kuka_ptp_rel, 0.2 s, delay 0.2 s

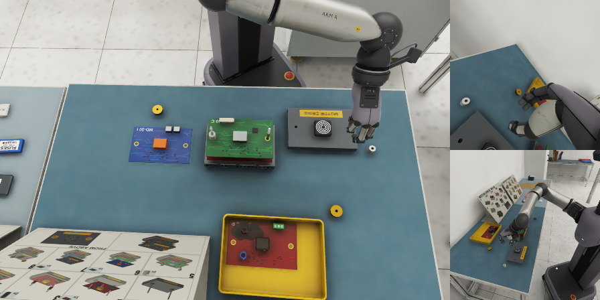R joints 123 30 59 95 -101 -76 94, 572 -105 142, -1 -1 -100, 85 -52 0, 29, tips 12 18 105, 20 60 105, 5 60 105, -8 34 55. Torso joints 622. Base. Camera 711 -471 775, -34 13 -93, 47 88 -5

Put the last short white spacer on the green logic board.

PTP_REL {A1 -3.78, A2 -3.88, A3 -1.68, A4 -3.95, A5 -1.22, A6 2.59, A7 1.95}
